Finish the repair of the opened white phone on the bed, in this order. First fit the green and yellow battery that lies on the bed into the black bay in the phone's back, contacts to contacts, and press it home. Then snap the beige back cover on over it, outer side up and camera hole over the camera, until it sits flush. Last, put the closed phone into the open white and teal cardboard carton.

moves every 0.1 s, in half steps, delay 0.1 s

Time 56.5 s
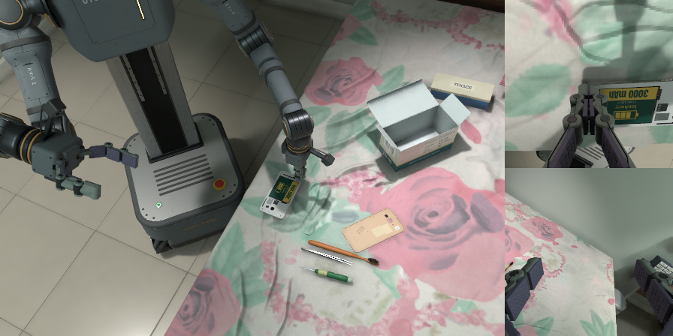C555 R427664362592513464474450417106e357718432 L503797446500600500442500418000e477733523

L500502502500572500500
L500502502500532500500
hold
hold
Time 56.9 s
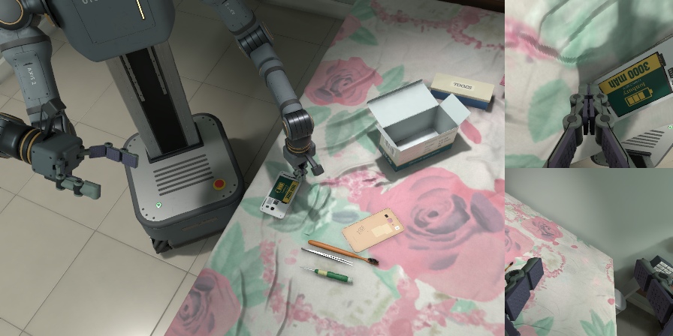C555 R427664362592513464474450417106e357718432 L503797446500600500415500448000e477733523

hold
L499496504
L499492504500494500500
L499490504500452500500
L498492502500402500500
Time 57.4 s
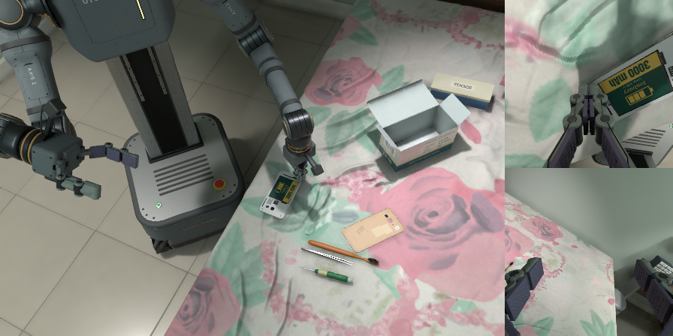C555 R427664362592513464474450417106e357718432 L503797447500600500415500447000e477733523

L498494500500364500500
L498498500500344500500
L498498500500336500500
L498498502500334500500
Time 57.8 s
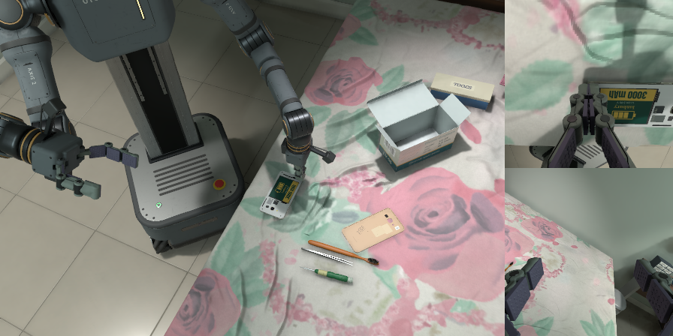C555 R427664362592513464474450417106e357718432 L503796447500600500468500405000e477733523

L500498502500332500500
L500498502500332498500
L500498502500332498500
L498498500500334500500
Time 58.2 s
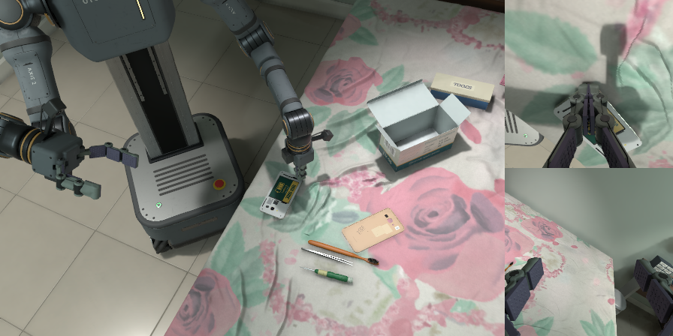C555 R427664362592513464474450417106e357718432 L503796447500600500554500416000e477733523

L498498500500334500500
L500498500500332500500
L500498502500332500500
L500498502500332500500
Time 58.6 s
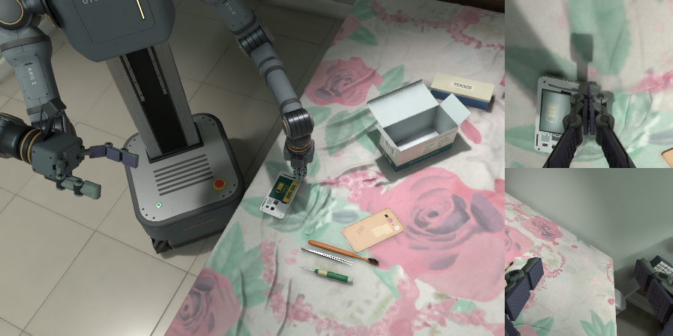C555 R427664362592513464474450417106e357718432 L503796446500600500600500490000e477733523

L500498502500332500500
L500498502500332500500
L498498502500334500500
L498498500500334498500
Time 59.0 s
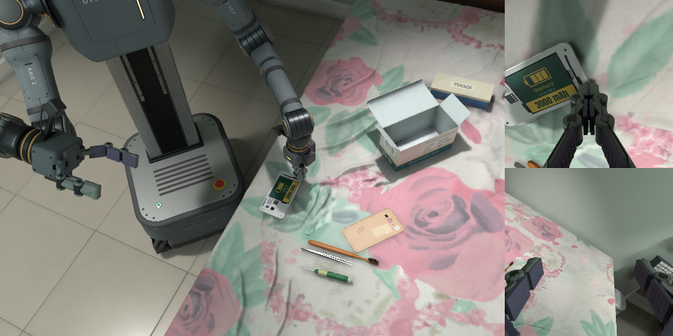C555 R427664362592513464474450417106e357718432 L503796447500600500570500572000e477733523

L498498500500334498500
L500498500500332498500
L500498502500332500500
L500498502498332500500
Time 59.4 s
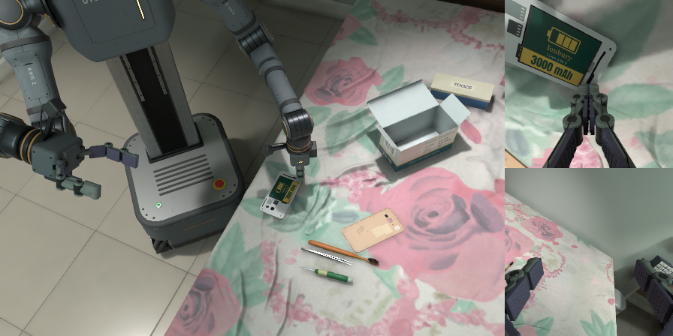C555 R427664362592513464474450417106e357718432 L503796446500600501488499599000e477733523

L500498502498332500500
L500498502500332500500
L498496502500332500500
L498498500500342500500
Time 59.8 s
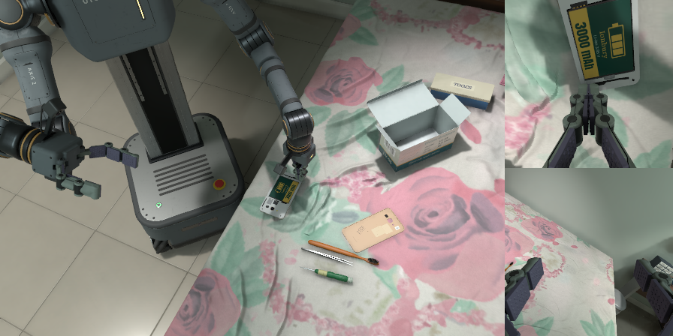C555 R427664362592513464474450417106e357718432 L503796447500600500415500552000e477733523

L498504500500382498500
L498510502500440498500
L500508502500520500500
L500504502500588500500
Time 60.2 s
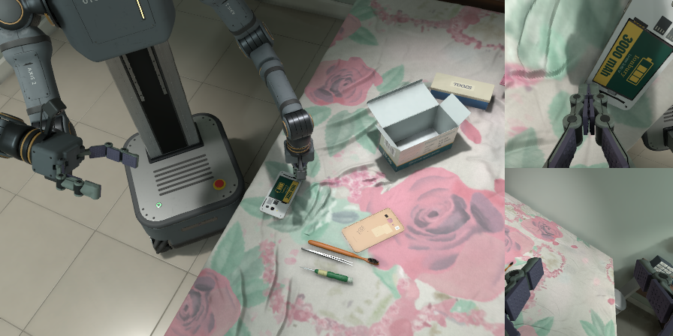C555 R427664362592513464474450417106e357718432 L503797447500600501400500496000e477733523

L500504502500634500500
L500504502500656500500
L500504502500666500500
L500504502500670500500
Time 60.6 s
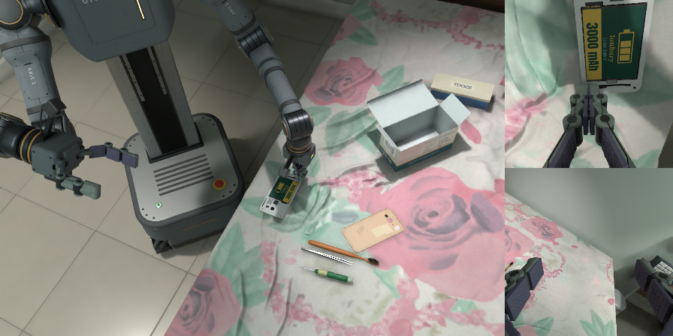C555 R427664362592513464474450417106e357718432 L503797446500600500419500558000e477733523

L498502502502670500500
L497502504502670500500
L497502504502670500500
L499504504502670502500
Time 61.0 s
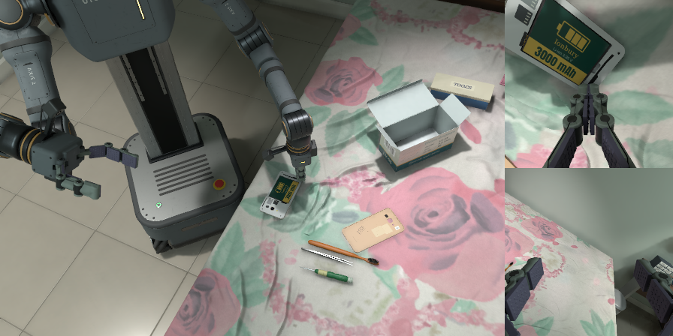C555 R427664362592513464474450417106e357718432 L503797446501600500495500600000e477733523

L499504504502670502500
L499504504502670500500
L499504504500670500500
L499502504500670500500
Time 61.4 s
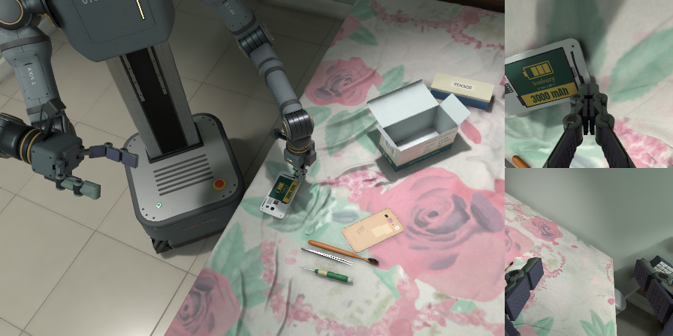C555 R427664362592513464474450417106e357718432 L503797446500600500567500574000e477733523

L499502504502670500500
L499502504502670500500
L499502504502670500500
L499502504500670500500
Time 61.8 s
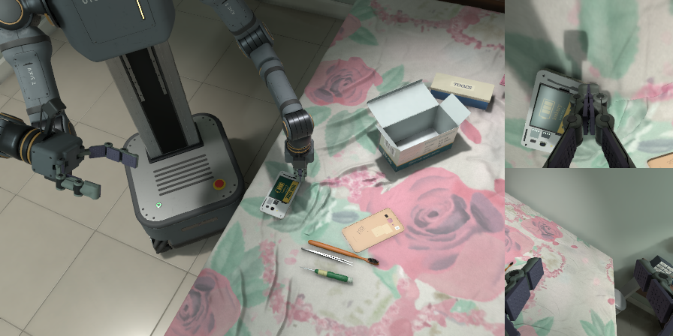C555 R427664362592513464474450417106e357718432 L503797446500600500599500483000e477733523

L499502504500670500500
L499502504500670500500
L499502504500670500500
L499504504500668500500
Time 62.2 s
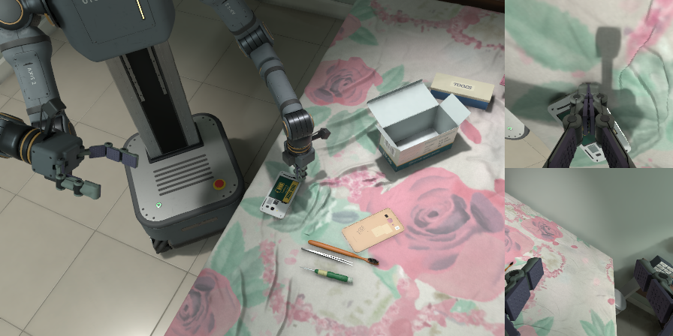C555 R427664362592513464474450417106e357718432 L503797446500600500548500412000e477733523

L499504504500668500500
L499504504500670500500
L499502504500670500500
L499502504502662500500
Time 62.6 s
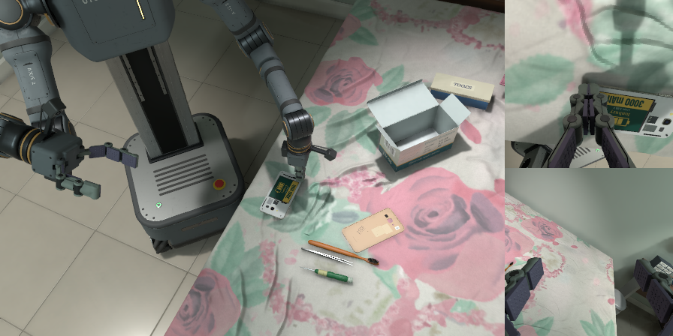C555 R427664362592513464474450417106e357718432 L503797446500600500473500404000e477733523

L499502504502620500500
L497502504500572500500
hold
hold
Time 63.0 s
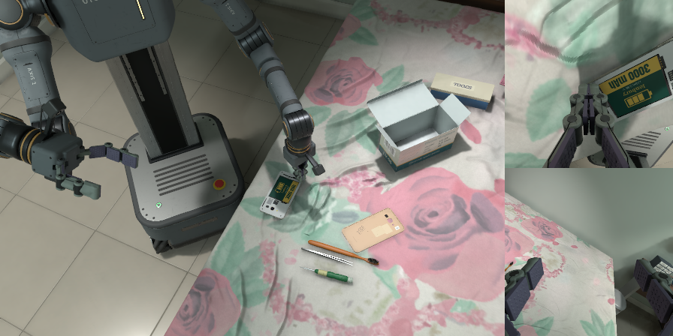C555 R427664362592513464474450417106e357718432 L503797446500600500416500446000e477733523

hold
hold
L500498502
L499492504502494500500
L500492502502452500500
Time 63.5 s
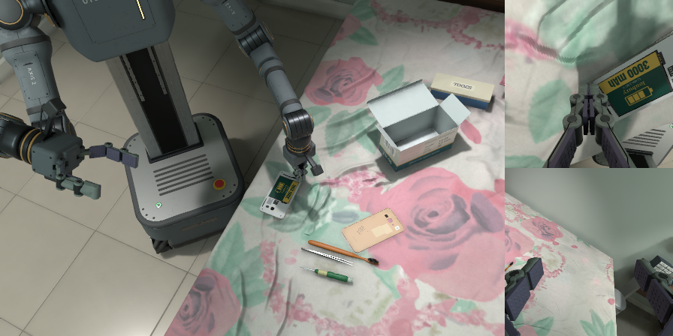C555 R427664362592513464474450417106e357718432 L503797446500600500414500449000e477733523

L500492502500402498500
L498494500500364498500
L498496502500344498500
L498498502500336500500
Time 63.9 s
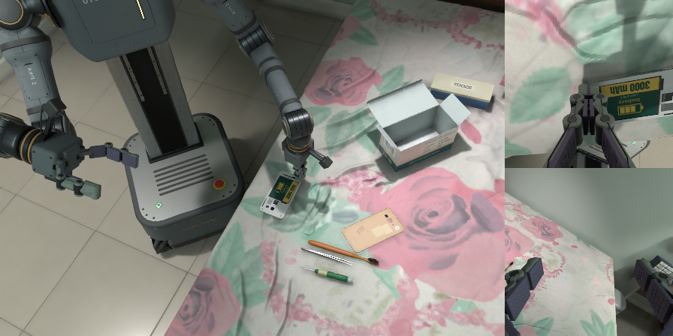C555 R427664362592513464474450417106e357718432 L503796447500600500449500414000e477733523

L500498502500334500500
L500498502500332500500
L500498502500332500500
L500498500500332498500
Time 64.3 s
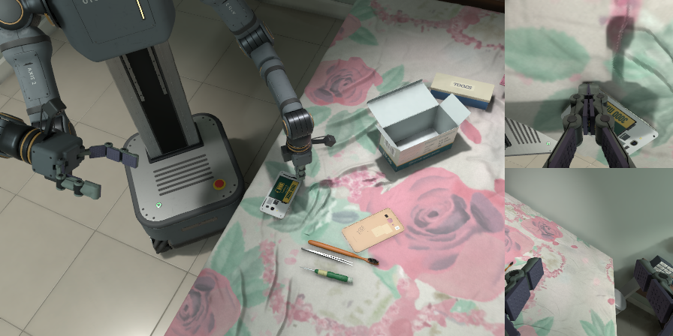C555 R427664362592513464474450417106e357718432 L503796447500600500534501406000e477733523

L500498500500332498500
L498498500500334498500
L498498502500334500500
L498498502498334500500
